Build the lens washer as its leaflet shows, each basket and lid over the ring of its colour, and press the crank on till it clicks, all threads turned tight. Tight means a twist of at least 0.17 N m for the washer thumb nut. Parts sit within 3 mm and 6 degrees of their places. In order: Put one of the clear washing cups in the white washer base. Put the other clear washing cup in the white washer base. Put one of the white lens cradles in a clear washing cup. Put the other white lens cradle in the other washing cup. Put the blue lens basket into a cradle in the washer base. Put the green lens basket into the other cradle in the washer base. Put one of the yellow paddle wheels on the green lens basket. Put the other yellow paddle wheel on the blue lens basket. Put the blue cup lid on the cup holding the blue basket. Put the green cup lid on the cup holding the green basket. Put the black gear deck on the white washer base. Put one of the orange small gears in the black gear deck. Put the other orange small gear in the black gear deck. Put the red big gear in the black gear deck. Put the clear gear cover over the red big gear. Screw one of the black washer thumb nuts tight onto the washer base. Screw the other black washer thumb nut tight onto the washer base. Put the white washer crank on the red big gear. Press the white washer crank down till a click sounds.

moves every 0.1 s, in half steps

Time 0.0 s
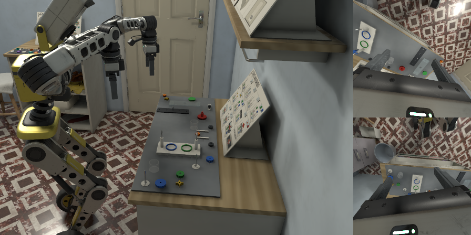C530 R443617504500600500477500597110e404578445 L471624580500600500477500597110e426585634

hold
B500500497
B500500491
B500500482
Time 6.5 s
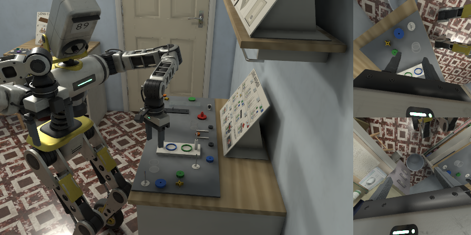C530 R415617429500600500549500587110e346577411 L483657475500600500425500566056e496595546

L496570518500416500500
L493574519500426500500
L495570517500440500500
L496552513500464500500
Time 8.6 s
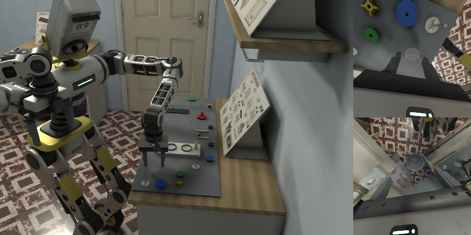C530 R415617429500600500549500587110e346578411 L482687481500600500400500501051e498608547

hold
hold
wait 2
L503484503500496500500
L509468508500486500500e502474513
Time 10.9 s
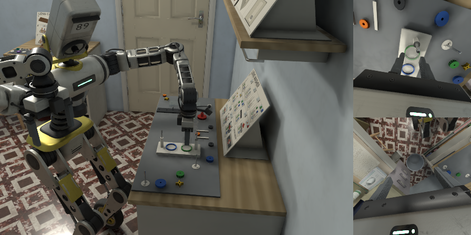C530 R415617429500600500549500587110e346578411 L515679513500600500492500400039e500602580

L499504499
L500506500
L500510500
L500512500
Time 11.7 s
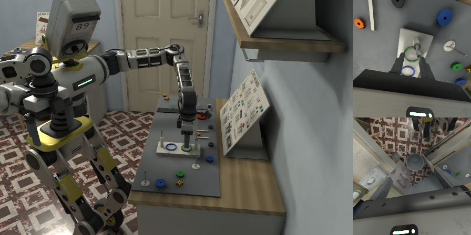C530 R415617429500600500549500587110e346578411 L515683513500600500491500400039e501604579

hold
L500500500500500500515
hold
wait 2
L500498500
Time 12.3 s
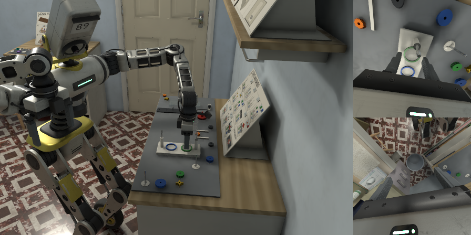C530 R415617429500600500549500587110e346578411 L515683513500600500491500400054e501604579

L500484500
L500468500
L502450510
L506444525500500500503
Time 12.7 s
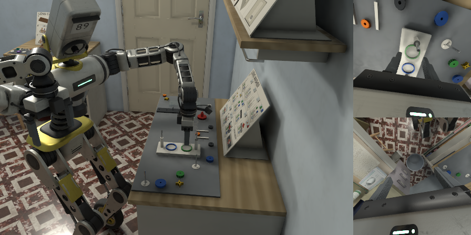C530 R415617429500600500549500587110e346578411 L515676514500600500491500400054e500601581

L514462555
L517490586e479494574
L522506607
L525508613
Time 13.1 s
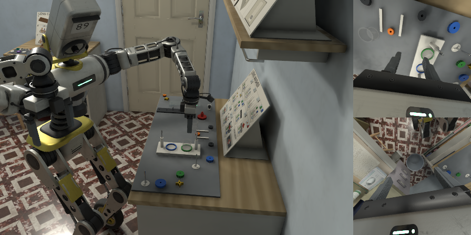C530 R415617429500600500549500587110e346578411 L519672531500600500491500400057e495600597

L525510615
L524510614
L521510600
L517512577
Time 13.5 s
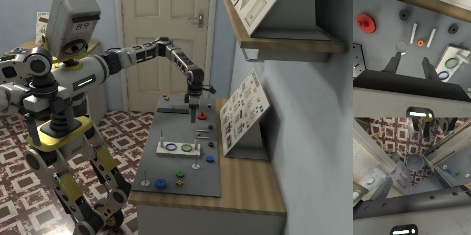C530 R415617429500600500549500587110e346578411 L524674555500600499491499400057e486605615

L509516545
L503518520
L503512506
hold
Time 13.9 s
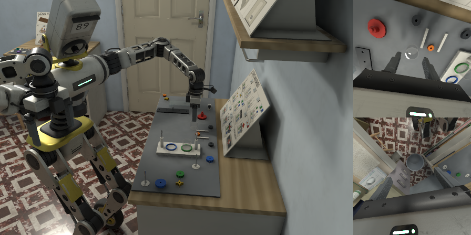C530 R415617429500600500549500587110e346578411 L526677562500600500491500400057e483607618

hold
hold
hold
L500514500
L500528500
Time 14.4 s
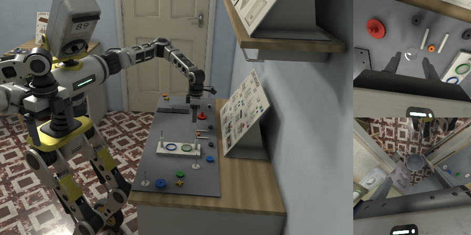C530 R415617429500600500549500587110e346578411 L526680562500600500491500400057e483607618

L500534500
L500532500
L500526500e504500496
L500518500e505496491
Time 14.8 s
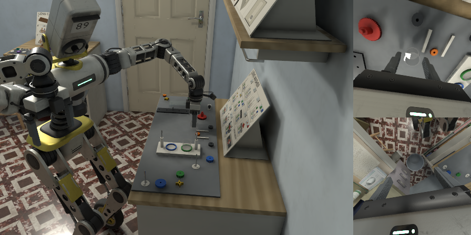C530 R415617429500600500549500587110e346577411 L526686562500600500491500400057e484608616

L500510500
L500504500
hold
L500502500
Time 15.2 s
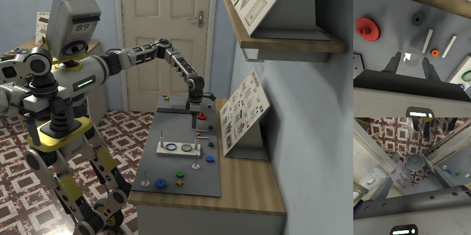C530 R415617429500600500549500587110e346578411 L526687562500600500491500400057e485608616

L500500500500500500474
L500500500
hold
hold
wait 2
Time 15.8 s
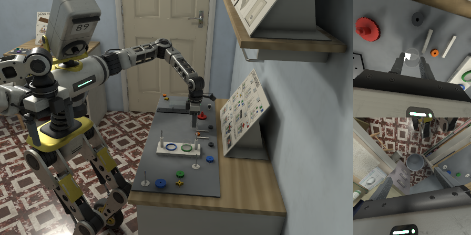C530 R415617429500600500549500587110e346578411 L526687561500600500491500400039e485608616

L500486497
L496472490
L482460469
L466456446
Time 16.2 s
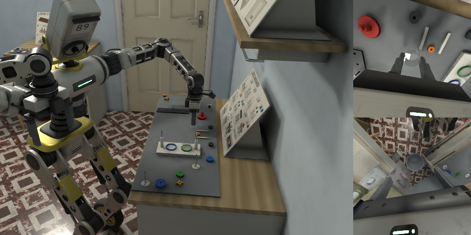C530 R415617429500600500549500587110e346578411 L524682558500600500491500400039e485606616

L454466423
L448480409
L445492404
L444498402e538480428
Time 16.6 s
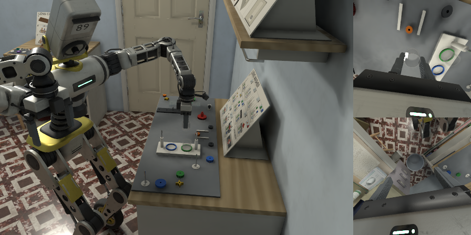C530 R415617429500600500549500587110e346578411 L513676539500600500491500400039e491603606

L444502405
L447504411
L454506423
L465508439
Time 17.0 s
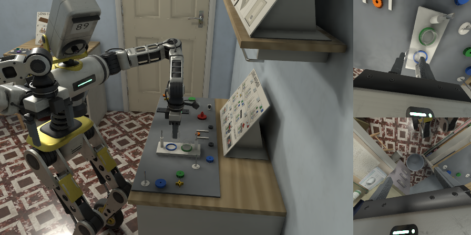C530 R415617429500600500549500587110e346578411 L501677520500600500491500400039e498600588

L478510459
L488512480
L496508493
hold
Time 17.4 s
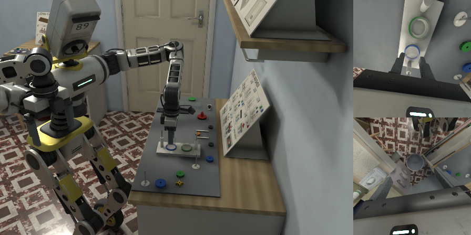C530 R415617429500600500549500587110e346578411 L498679514500600500491500400039e500601582

hold
L500500500
L500502500
L500506500
L500510500
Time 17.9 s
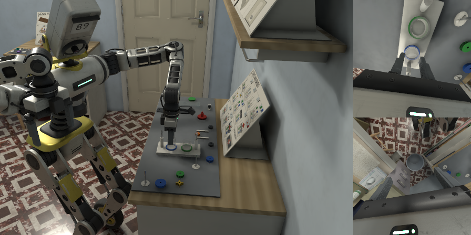C530 R415617429500600500549500587110e346578411 L498680514500600500491500400039e500602582

L500510500
L500510500
L499512501
L499510501
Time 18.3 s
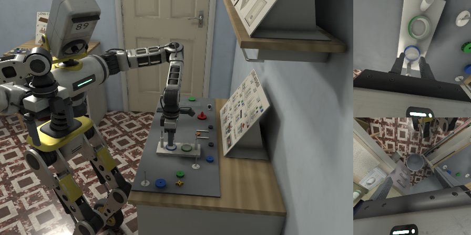C530 R415617429500600500549500587110e346578411 L498682514500600500491500400039e500603582

L500500500
hold
hold
hold
hold
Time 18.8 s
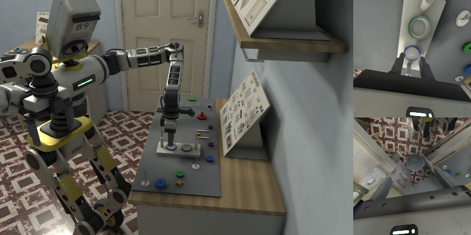C530 R415617429500600500549500587110e346578411 L498682514500600500491500400039e500603582

hold
L500498500
L500496500
L500496500
L499498501
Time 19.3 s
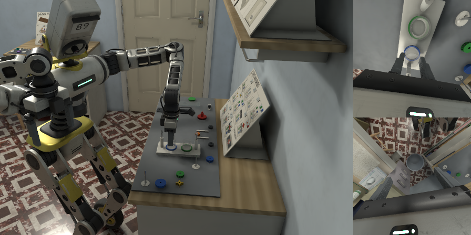C530 R415617429500600500549500587110e346578411 L498681514500600500491500400039e500602582

hold
L500502500
L500504500
L500508500
L500510500
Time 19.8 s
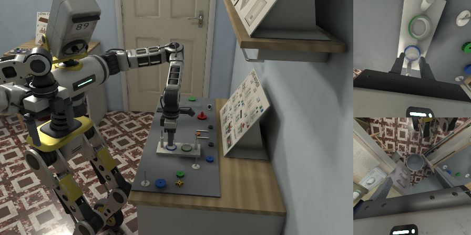C530 R415617429500600500549500587110e346578411 L498682514500600500491500400039e500603582

L500508500
hold
hold
L500500500500500500515
